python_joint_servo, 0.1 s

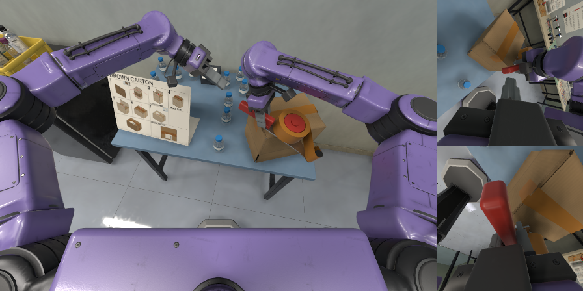R joints 92 34 91 95 -32 -142 59, 478 -159 301, -16 -26 -95, 85 -53 1, 26. L joints 103 32 81 81 -14 -72 9, 541 -13 405, -13 -77 -63, -67 -39 62, 0. Torso joints 838. Base. Head 0 60. Camera 113 -3 758, 50 0 -87, 0 -100 0
right.servo_j([1.612, 0.587, 1.588, 1.658, -0.551, -2.478, 1.033])
right.gripper.move(0.026)
left.servo_j([1.805, 0.565, 1.406, 1.410, -0.239, -1.256, 0.154])
left.gripper.move(0.000)
torso.move(0.838)
base.move(0.000, 0.000, 0.000)
head.move(0.000, 1.050)

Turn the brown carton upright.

right.servo_j([1.624, 0.566, 1.572, 1.640, -0.535, -2.488, 1.041])
right.gripper.move(0.012)
left.servo_j([1.799, 0.569, 1.407, 1.404, -0.233, -1.264, 0.148])
base.move(0.027, 0.000, 0.042)
